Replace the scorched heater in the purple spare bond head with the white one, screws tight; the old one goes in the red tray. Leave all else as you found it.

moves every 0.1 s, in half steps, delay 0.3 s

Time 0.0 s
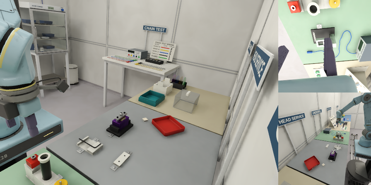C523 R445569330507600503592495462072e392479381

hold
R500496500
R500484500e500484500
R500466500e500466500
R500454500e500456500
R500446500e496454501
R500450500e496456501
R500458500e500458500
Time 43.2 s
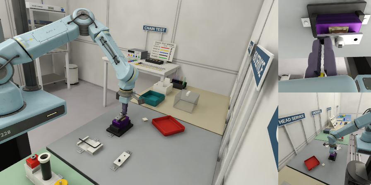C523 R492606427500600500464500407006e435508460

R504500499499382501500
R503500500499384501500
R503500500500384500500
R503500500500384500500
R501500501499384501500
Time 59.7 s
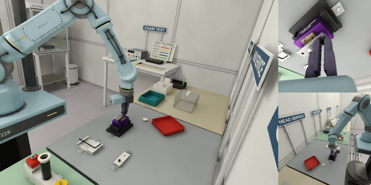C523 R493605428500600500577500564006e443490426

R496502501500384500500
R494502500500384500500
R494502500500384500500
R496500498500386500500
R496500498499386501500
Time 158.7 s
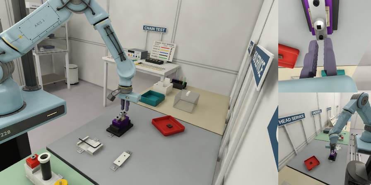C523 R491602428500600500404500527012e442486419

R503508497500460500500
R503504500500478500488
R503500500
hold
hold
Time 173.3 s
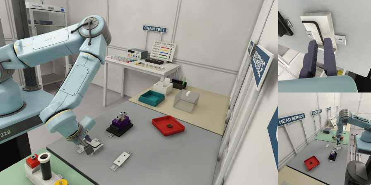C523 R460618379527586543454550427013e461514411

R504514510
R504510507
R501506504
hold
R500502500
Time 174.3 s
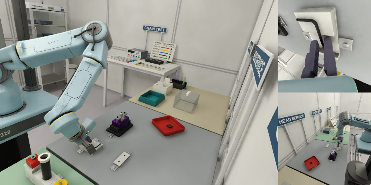C523 R460623384525587543456550425006e462518415

hold
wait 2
R500492500
R500482500
R500472503501498499500
R503464506504492496500
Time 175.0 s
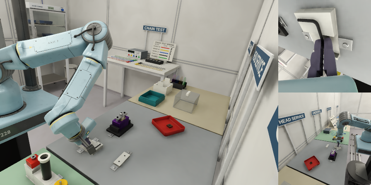C523 R460623384525587543456550425003e463518415

R509460516515478487500
R517458528526460479500
R524454538533444467500
R525446545534430458500e484462417
R523446546535424452500
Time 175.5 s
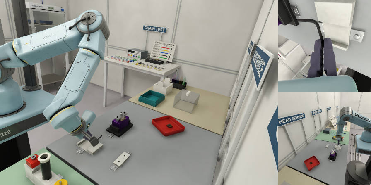C523 R461614387526581552468558425003e459510412

R525448545535420446500
R525450542534420442500
R522452542534420439500
R522456542533420438500
R522462539534420436500
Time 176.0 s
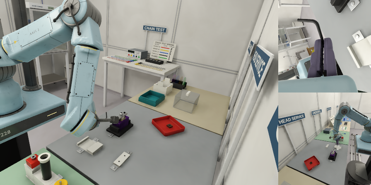C523 R467602397509555583534576445003e455501391

R520468536535424438500
R520472536535426438500
R521476535538428438500e512526486
R521482535541430441500
R523486534542432442500
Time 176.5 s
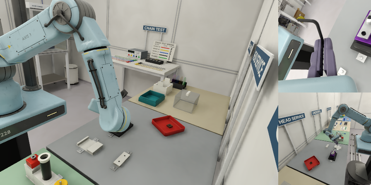C523 R473590408468533589589544516003e454501378

R523490534542436445500
R523494534545436448500
R524500532546438453500
R525504534547442454500
R527508535549444455500
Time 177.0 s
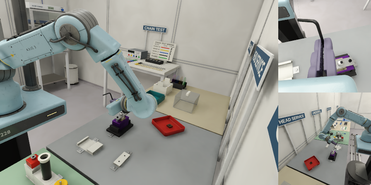C523 R479585418431531565559472576003e458510375

R527510535550446460500
R527512532550450463500
R528516534551452464500
R530516535548456467500
R527518535545460469500
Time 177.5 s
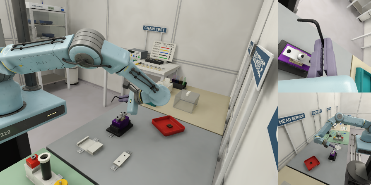C523 R486587427417539539497426567003e464524378

R524518532541466474500
R519518523532476482500
R512518513519486488500
R504514504509494495500
R501510501
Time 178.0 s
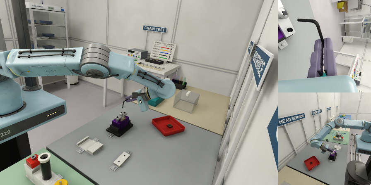C523 R493591436417548527458413526003e468535388

R500506500
hold
hold
R500500500
R500502500500498500500
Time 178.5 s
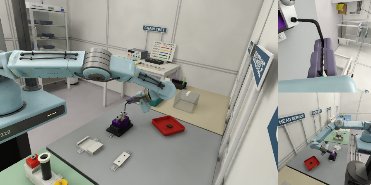C523 R495594437417550526452413515003e469539390

R500506500
R500512500500498500500
R500510500
R499508501500498500500
R499504501
R499504501
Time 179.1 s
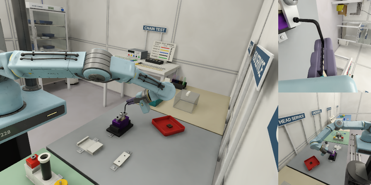C523 R495596437417550525452413515003e469540391

R499502501
R499504501
R499504501500498500500
R497504503500496500500
R497502503501494499500
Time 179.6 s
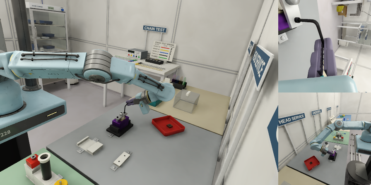C523 R494597438417550525452413514003e469540391

R499502501501496499500
R504502499500508500500
R509502498500518500500
R504502499501508499500
R499502501501494499500
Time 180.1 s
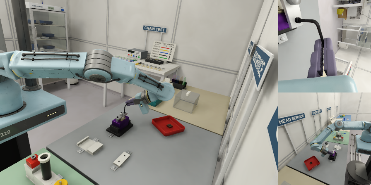C523 R494598438416550522451414513003e469540393

hold
hold
R500502500501498499500
hold
hold
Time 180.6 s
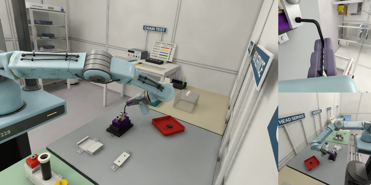C523 R494598438417550525452413515003e469541391

hold
R504500499500512500500
R510500496500524500500
R513498494501534499500
R516500494501540499500
R516500491500546500500
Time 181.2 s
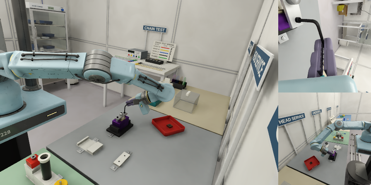C523 R494598438418550527452414516003e469540390

R516500488499550501500
R516500485497550500500
R515500484497550500500
R514500482497552500500
R512500481499552501500
